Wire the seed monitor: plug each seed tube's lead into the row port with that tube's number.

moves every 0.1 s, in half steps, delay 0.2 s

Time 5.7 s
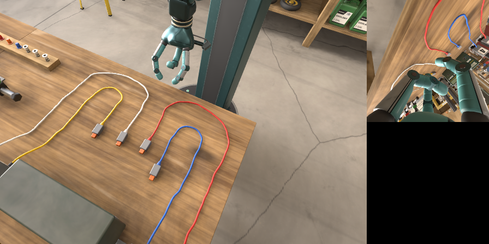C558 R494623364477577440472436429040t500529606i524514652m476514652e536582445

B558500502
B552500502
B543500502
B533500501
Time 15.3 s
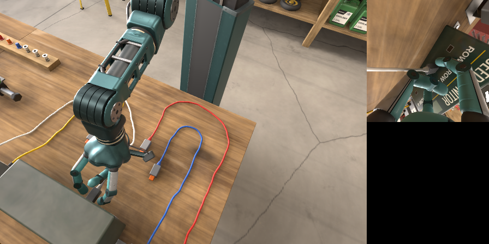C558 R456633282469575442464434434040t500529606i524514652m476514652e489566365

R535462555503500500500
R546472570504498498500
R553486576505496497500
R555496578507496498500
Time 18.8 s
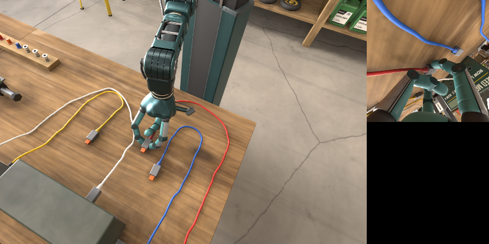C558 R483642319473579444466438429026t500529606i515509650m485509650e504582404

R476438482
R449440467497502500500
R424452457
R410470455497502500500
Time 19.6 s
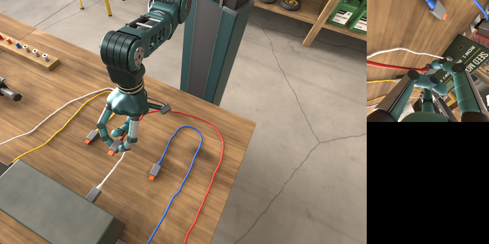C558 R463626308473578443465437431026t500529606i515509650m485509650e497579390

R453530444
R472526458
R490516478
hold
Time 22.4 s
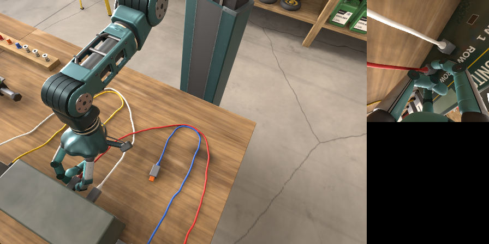C558 R443633288471576442464435433026t500529606i515509649m485509649e483565367

hold
Ri509505499m491505499
Ri512507496m488507496
Ri512507496m488507496
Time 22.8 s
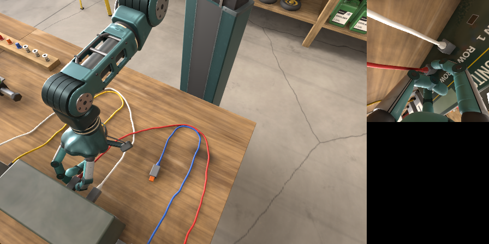C558 R443633288471576442464435433026t500529606i515509649m485509649e483565367

Ri512507499m487507499
Ri503502504m497502504
Ri498499506m502499506
Ri495497505m505497505
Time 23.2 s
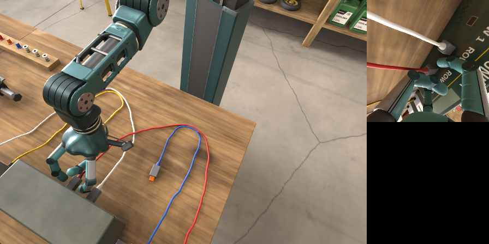C558 R443633288471576442464435433047t500529606i528516646m471516646e483565367

Rm505497503
hold
hold
hold
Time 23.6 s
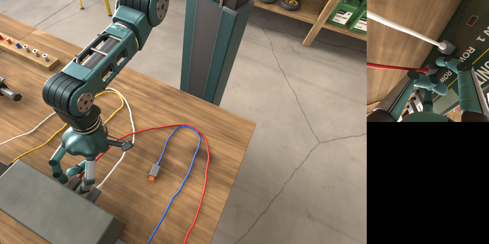C558 R443633288471576442464435433041t500529606i525514652m475514652e483565367

R506478518
R512458539
R511460567503500500500
R508472590507500498500
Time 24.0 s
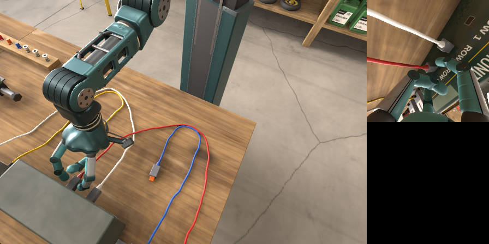C558 R444630290471576442464435433040t500529606i524514652m476514652e484567369

R504488600508500496500
R502498603508500496500
R500508599508500496500
R501512592508500496500
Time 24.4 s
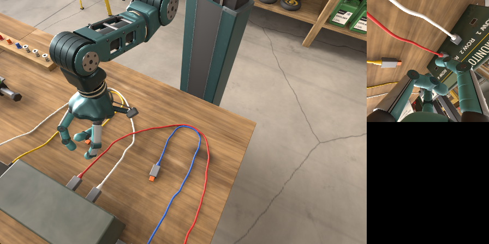C558 R446625309472579446463439430040t500529606i524514652m476514652e488575382

R501514577507500498500
R501514555504500498500
R500510528504500498500
hold
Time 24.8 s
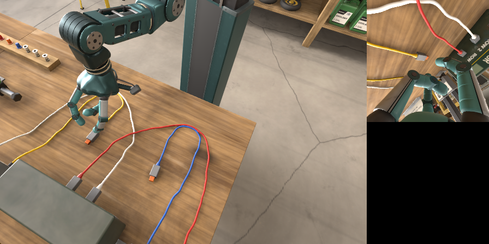C558 R446628327474582449462443427040t500529606i524514652m476514652e493579395

hold
hold
hold
hold
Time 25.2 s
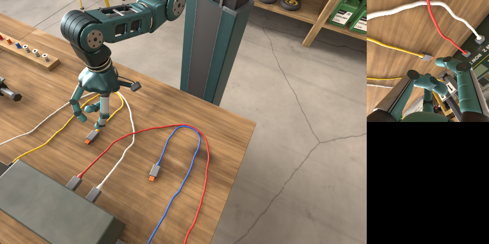C558 R446629329475583451462445426040t500529606i524514652m476514652e494580397

R495516493492500504500
R492534485485500508500
R492548485482500509500
R495550491482500509500
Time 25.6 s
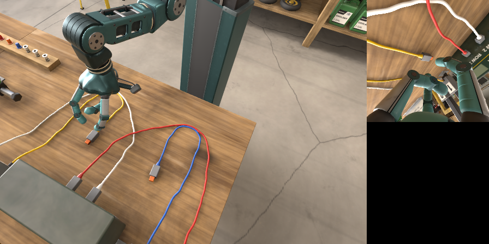C558 R445631328473581448463441428040t500529606i524514652m476514652e494580397

R498540496486502507500
R500530500493502505500
R500518500497500503500
R500510500
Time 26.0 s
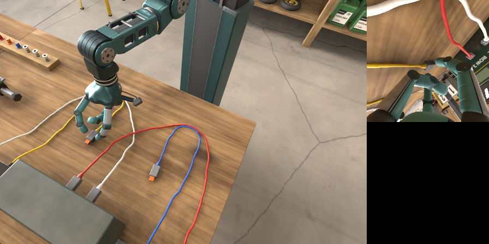C558 R444640326468573440466432435040t500529606i524514652m476514652e497581401

R500504500
hold
hold
hold
Ri486492501m516491499
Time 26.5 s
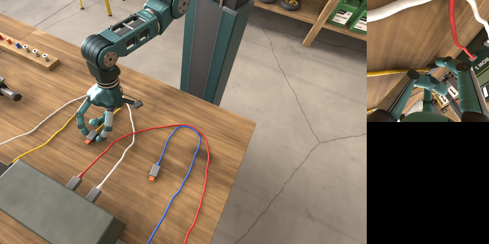C558 R444642326468573439467431435040t500529606i524514652m476514652e497581402

Ri474485486m526485485
Ri474485484m526485484
Ri474485483m525485482
Ri475485482m524486481
hold
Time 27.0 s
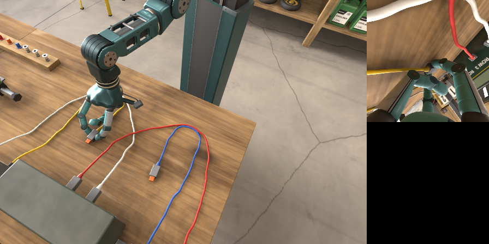C558 R444642326468573439467431435027t500529606i516509651m486508650e497581402

hold
Rm524486482
hold
hold
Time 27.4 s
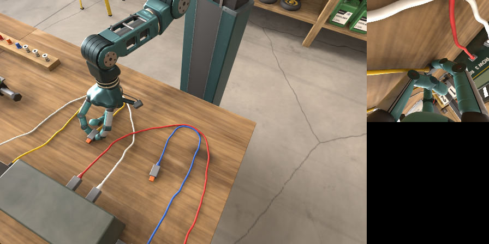C558 R444642326468573439467431435026t500529606i516509651m486508649e497581402

R500476500
R503450497
R516440474
R535442449497498500500
R552454429
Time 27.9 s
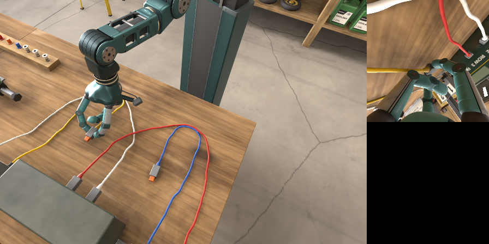C558 R444637326468573439467431435026t500529606i516509651m486508649e497581402

R563466422497498500500
R571482421497498500500
R576494423497496500500
R577500424497496500500
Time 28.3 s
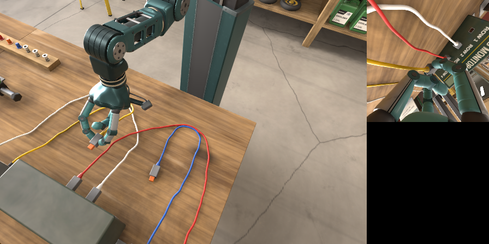C558 R454627313468572438468430436026t500529606i516509651m486508649e497580396

R570504423
R548516418497498500500
R524528416497496500500
R501532433
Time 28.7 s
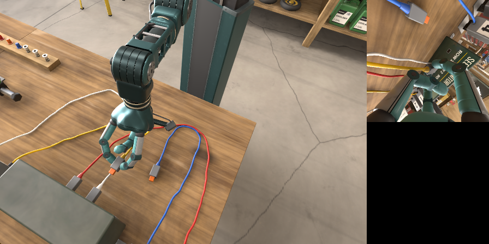C558 R470626296469570436469429437026t500529606i516509651m486508649e499577385

R488526456
R488516480
R494504495498500499500
hold
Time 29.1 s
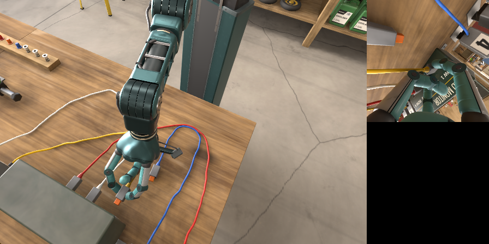C558 R472632281469570435470428437026t500529606i516509651m486508649e498572372

hold
R497500495
R492502488503500500500
R490500484
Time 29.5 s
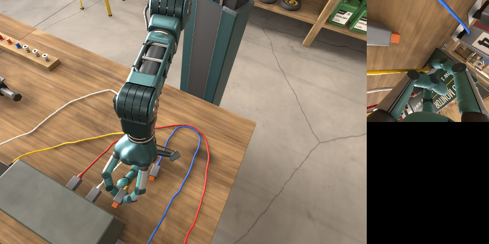C558 R472633281470569434470428438026t500529606i516509651m486508649e497571371

R492500485
R493500486
R493498486
R493498486
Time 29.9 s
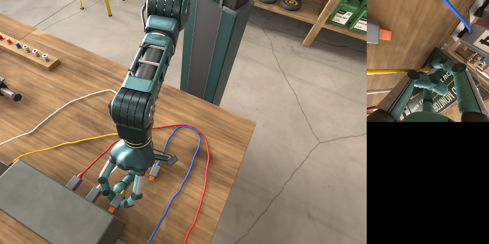C558 R470633278470570435470429437026t500529606i516509651m486508649e496569368

R490498481
R488498477
R488498474
R485496469
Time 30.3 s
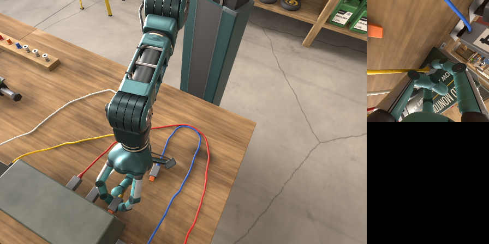C558 R469633276470570435470429436026t500529606i516509650m486508649e495566364

R483496465
R483494465
R486496473
R490496481
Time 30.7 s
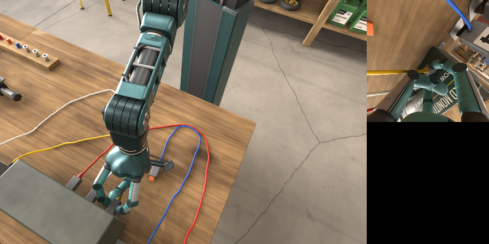C558 R468633274470571436470429436026t500529606i516509649m486508649e494564361

R496498489
R500498497
R503498505
hold
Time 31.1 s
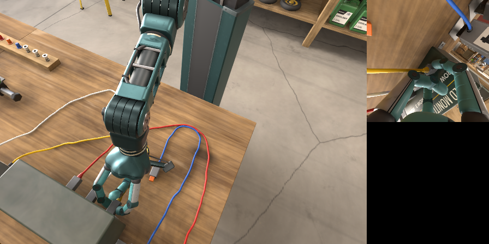C558 R468633274470570436470429436026t500529606i516509649m486508649e494565362

R502500504
hold
hold
Ri492495495m508496494
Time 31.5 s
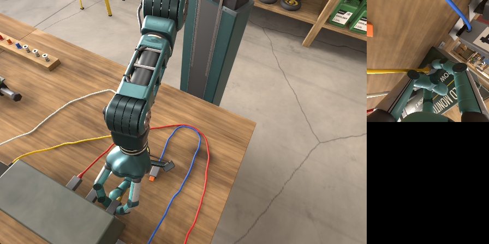C558 R468633275470570435470429437026t500529606i516509650m486508649e495566364

Ri515509499m488507497
Ri513507497
Ri512507496m488507496
Ri505503501m491505502
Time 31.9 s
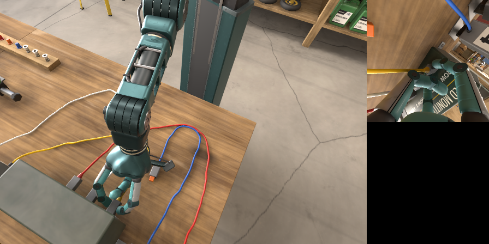C558 R468633275470570435470429437029t500529606i518510649m484509648e495566364

Ri498499504m498501505
Ri496497505m503498505
Ri495497503m504498504
hold
